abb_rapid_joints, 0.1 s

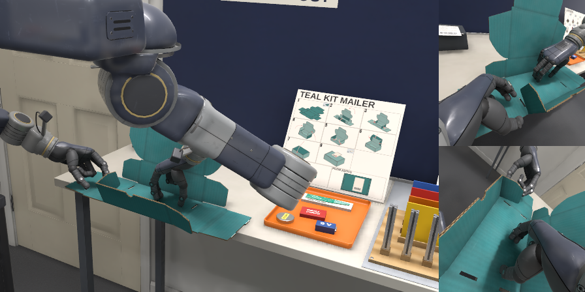R joints 42 56 -93 89 80 -57 -45, 438 -41 817, 4 0 -100, 8 100 0, 56, tips 15 14 124, 23 85 125, 7 83 125, -10 41 65, -21 40 58. L joints 84 71 -128 103 134 -21 -26, 378 151 842, -17 -72 -67, -97 23 0, 40, tips 15 -19 124, 24 -74 126, 6 -74 125, -10 -40 66, -21 -39 60. Torso joints 572. Base. Camera -469 -616 1344, 85 41 -33, 45 -89 5
T_ROB_R: MoveAbsJ [42.3,56.3,-92.9,89.4,79.8,-57.2,-44.5], vmax, fine, tool0;
T_ROB_R: g_MoveTo 55.6;
T_ROB_R: Set_thumb [15.1,13.5,123.8];
T_ROB_R: Set_index [22.9,84.7,125.1];
T_ROB_R: Set_middle [6.5,83.4,125.0];
T_ROB_R: Set_ring [-9.8,40.6,64.9];
T_ROB_R: Set_little [-21.0,39.6,58.1];
T_ROB_L: MoveAbsJ [84.1,71.3,-127.5,103.4,133.6,-20.8,-25.6], vmax, fine, tool0;
T_ROB_L: g_MoveTo 39.8;
T_ROB_L: Set_thumb [15.2,-19.1,124.4];
T_ROB_L: Set_index [23.5,-74.2,125.7];
T_ROB_L: Set_middle [6.2,-73.7,124.8];
T_ROB_L: Set_ring [-9.8,-40.4,66.1];
T_ROB_L: Set_little [-21.5,-39.0,59.8];
Set_torso [572.3];
Set_base [0.0,0.0,0.0];

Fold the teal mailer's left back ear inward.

T_ROB_R: MoveAbsJ [42.0,55.8,-93.9,88.2,78.7,-57.0,-44.9], vmax, fine, tool0;
T_ROB_R: g_MoveTo 58.1;
T_ROB_R: Set_thumb [15.1,10.7,124.4];
T_ROB_R: Set_index [23.3,82.8,125.2];
T_ROB_R: Set_middle [6.5,82.9,125.3];
T_ROB_R: Set_ring [-9.8,40.7,65.1];
T_ROB_R: Set_little [-21.1,39.6,57.8];
T_ROB_L: MoveAbsJ [81.8,68.4,-120.8,93.2,135.3,-30.1,-27.2], vmax, fine, tool0;
T_ROB_L: g_MoveTo 36.5;
T_ROB_L: Set_thumb [15.2,-21.2,124.4];
T_ROB_L: Set_index [23.5,-72.2,125.7];
T_ROB_L: Set_middle [6.2,-72.6,125.8];
T_ROB_L: Set_ring [-9.9,-40.5,66.4];
T_ROB_L: Set_little [-21.5,-39.0,60.2];
Set_torso [571.4];
Set_base [0.0,0.1,0.0];
